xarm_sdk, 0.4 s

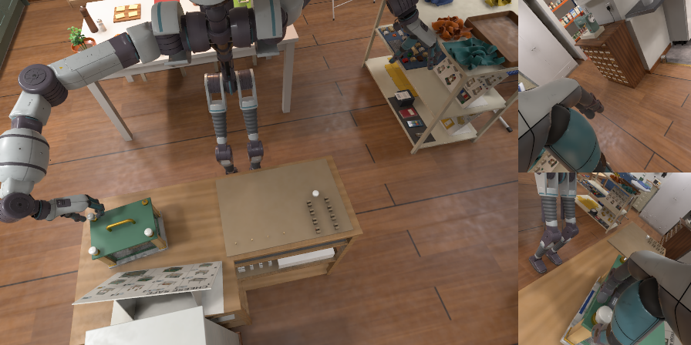R 653 -572 186, 0 0 -100, -32 95 -1, 33, tips 21 32 153, 34 85 154, 9 85 155. L 266 739 410, 0 1 -100, -38 -92 -1, 119, tips 22 14 152, 30 -130 154, 6 -130 154. Base. Camera 1173 58 1210, -52 3 -86, 12 99 -4
right.set_servo_cartesian([653.4, -572.3, 186.0, -179.7, 0.0, -161.3])
right.set_gripper_position(237)
right.move_thumb(21.3, 31.5, 153.3)
right.move_index(33.9, 85.0, 154.3)
right.move_middle(9.3, 85.1, 154.5)
left.set_servo_cartesian([266.2, 739.0, 409.6, -179.5, 0.4, -22.3])
left.set_gripper_position(850)
left.move_thumb(21.5, 13.6, 151.9)
left.move_index(29.9, -129.6, 153.6)
left.move_middle(5.8, -130.1, 154.5)
base.move(0.0, 0.0, 0.0)

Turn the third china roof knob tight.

right.set_servo_cartesian([654.7, -572.1, 184.8, -179.7, -0.3, -161.4])
right.move_thumb(21.2, 31.1, 153.3)
right.move_index(33.9, 85.2, 154.8)
right.move_middle(8.5, 85.7, 154.1)
left.set_servo_cartesian([267.1, 739.4, 409.4, -179.5, 0.4, -22.3])
